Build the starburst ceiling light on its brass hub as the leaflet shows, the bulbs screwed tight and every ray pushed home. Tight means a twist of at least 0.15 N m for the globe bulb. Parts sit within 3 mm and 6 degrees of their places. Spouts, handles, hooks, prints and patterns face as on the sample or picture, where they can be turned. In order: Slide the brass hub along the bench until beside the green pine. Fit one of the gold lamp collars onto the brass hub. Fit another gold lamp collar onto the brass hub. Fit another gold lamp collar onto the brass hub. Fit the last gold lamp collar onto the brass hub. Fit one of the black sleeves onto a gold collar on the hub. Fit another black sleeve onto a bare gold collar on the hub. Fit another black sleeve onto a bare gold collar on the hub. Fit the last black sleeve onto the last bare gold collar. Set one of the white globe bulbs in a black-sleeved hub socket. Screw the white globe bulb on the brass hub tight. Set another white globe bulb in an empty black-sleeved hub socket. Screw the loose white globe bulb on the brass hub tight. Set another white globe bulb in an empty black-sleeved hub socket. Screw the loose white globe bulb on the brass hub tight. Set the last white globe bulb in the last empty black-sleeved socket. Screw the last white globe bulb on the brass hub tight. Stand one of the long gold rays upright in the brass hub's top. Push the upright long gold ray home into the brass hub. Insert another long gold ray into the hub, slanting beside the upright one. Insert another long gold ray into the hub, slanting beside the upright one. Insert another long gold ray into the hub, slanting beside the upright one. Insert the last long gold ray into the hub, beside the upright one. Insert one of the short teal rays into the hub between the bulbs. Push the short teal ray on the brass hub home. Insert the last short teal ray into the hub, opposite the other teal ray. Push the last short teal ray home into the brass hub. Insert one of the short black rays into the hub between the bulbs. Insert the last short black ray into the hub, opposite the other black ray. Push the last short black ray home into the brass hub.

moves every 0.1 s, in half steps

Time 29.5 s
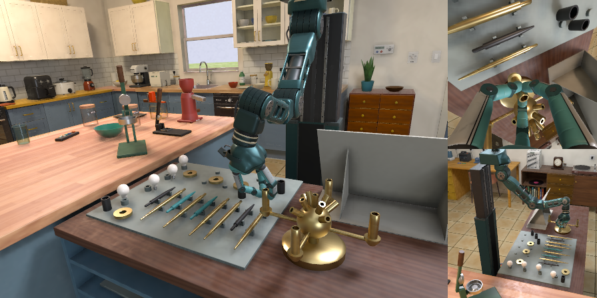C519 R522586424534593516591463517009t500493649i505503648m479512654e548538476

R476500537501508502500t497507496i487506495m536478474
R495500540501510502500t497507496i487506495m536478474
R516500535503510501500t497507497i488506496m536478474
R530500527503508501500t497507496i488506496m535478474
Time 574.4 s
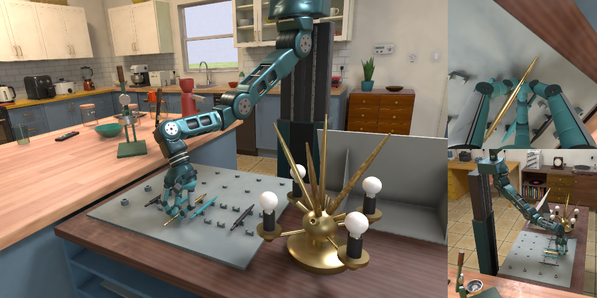C519 R459609441475597494414481547003t500483653i504502648m494503651e510540493

R500466500
R500466500
R502478499
R502490499
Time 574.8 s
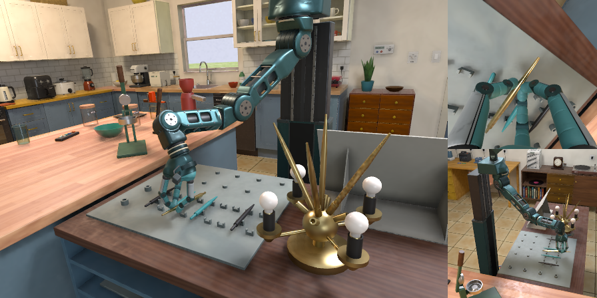C519 R459602441475597494414481547003t500483653i504502648m494503651e511541493

R500498500
hold
R500496500
R504478499497500499500
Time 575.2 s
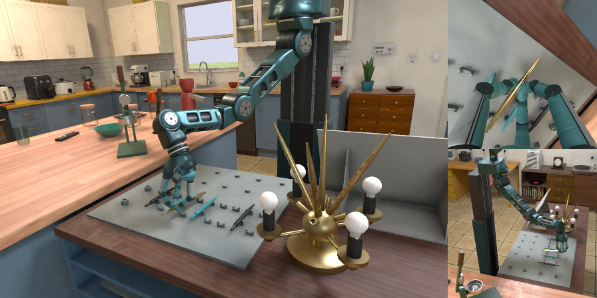C519 R459602441475597494414481547003t500483653i504502648m494503651e511541493

R509458495494496500500
R524448490484490501500
R539448485475486502500
R549452484469482502500
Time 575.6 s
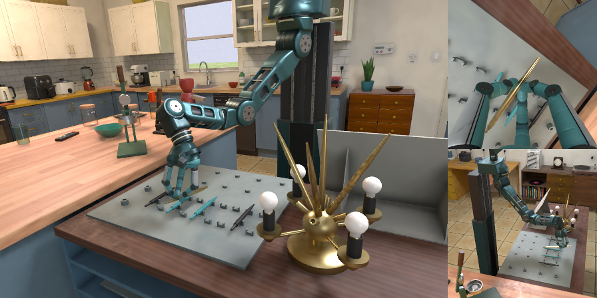C519 R464592438475595481411486544003t500483653i504502648m494503651e514547496

R556454484467480502500
R560456485466478505500
R562456484466478505500
R564452483467480502500
